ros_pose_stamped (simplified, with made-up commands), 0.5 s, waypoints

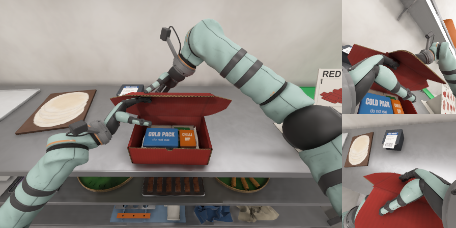R 576 59 1065, -48 72 -51, 73 0 -69, 81, tips 19 -12 103, 18 89 104, 4 90 105. L 524 65 1056, 14 -99 -1, -98 -14 -17, 81, tips 13 10 103, 17 -84 106, 2 -84 106. Base. Head 0 24. Camera 215 1 1282, 79 0 -62, 0 -100 0
right_pose: {position: {x: 0.5756, y: 0.0595, z: 1.0646}, orientation: {x: -0.708, y: -0.503, z: -0.016, w: 0.495}}
right_gripper: {position: 0.0806}
right_thumb: {thumb_x: 0.0189, thumb_y: -0.0116, thumb_z: 0.1030}
right_index: {index_x: 0.0180, index_y: 0.0885, index_z: 0.1044}
right_middle: {middle_x: 0.0040, middle_y: 0.0900, middle_z: 0.1054}
left_pose: {position: {x: 0.5241, y: 0.0654, z: 1.0556}, orientation: {x: 0.495, y: -0.508, z: 0.569, w: 0.416}}
left_gripper: {position: 0.0806}
left_thumb: {thumb_x: 0.0126, thumb_y: 0.0102, thumb_z: 0.1033}
left_index: {index_x: 0.0170, index_y: -0.0841, index_z: 0.1058}
left_middle: {middle_x: 0.0024, middle_y: -0.0844, middle_z: 0.1061}
base: {forward: 0.0000, left: 0.0000, turn_left: 0.000}
head: {pan: 0.002, tilt: 0.421}

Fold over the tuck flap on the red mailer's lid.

right_pose: {position: {x: 0.5582, y: 0.0625, z: 1.0465}, orientation: {x: -0.708, y: -0.646, z: -0.029, w: 0.283}}
right_gripper: {position: 0.0773}
right_thumb: {thumb_x: 0.0042, thumb_y: -0.0093, thumb_z: 0.1026}
right_index: {index_x: 0.0181, index_y: 0.0895, index_z: 0.1037}
right_middle: {middle_x: 0.0027, middle_y: 0.0885, middle_z: 0.1055}
left_pose: {position: {x: 0.5305, y: 0.0651, z: 1.0525}, orientation: {x: 0.493, y: -0.512, z: 0.569, w: 0.415}}
left_thumb: {thumb_x: 0.0127, thumb_y: 0.0112, thumb_z: 0.1034}
left_index: {index_x: 0.0187, index_y: -0.0947, index_z: 0.1024}
left_middle: {middle_x: 0.0046, middle_y: -0.0960, middle_z: 0.1041}
base: {forward: 0.0000, left: -0.0001, turn_left: 0.000}
